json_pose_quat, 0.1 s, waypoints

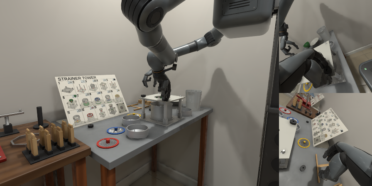R 625 -226 186, -1 -2 -100, 67 74 -2, 40, tips 16 18 123, 26 75 124, 6 75 125, -13 40 67. L 369 23 160, -2 3 -100, -21 98 3, 36, tips 17 -21 124, 26 -73 124, 6 -73 125, -13 -41 67. Base. Camera -35 775 312, 60 -79 -15, -80 -61 0
{"right": {"position": [0.625, -0.226, 0.186], "rotation": [0.000, -0.361, -0.932, 0.010], "gripper": 0.040, "thumb": [0.016, 0.018, 0.123], "index": [0.026, 0.075, 0.124], "middle": [0.006, 0.075, 0.125], "ring": [-0.013, 0.040, 0.067]}, "left": {"position": [0.369, 0.023, 0.160], "rotation": [0.011, 0.107, -0.994, -0.016], "gripper": 0.036, "thumb": [0.017, -0.021, 0.124], "index": [0.026, -0.073, 0.124], "middle": [0.006, -0.073, 0.125], "ring": [-0.013, -0.041, 0.067]}, "base": [0.000, 0.000, 0.000]}

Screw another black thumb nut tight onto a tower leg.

{"right": {"rotation": [0.002, -0.360, -0.933, 0.010], "gripper": 0.042, "middle": [0.006, 0.076, 0.125], "ring": [-0.013, 0.041, 0.066]}, "left": {"position": [0.368, 0.020, 0.160], "rotation": [0.003, 0.406, -0.914, -0.013], "gripper": 0.035, "index": [0.025, -0.072, 0.124], "middle": [0.006, -0.072, 0.125], "ring": [-0.013, -0.041, 0.065]}}
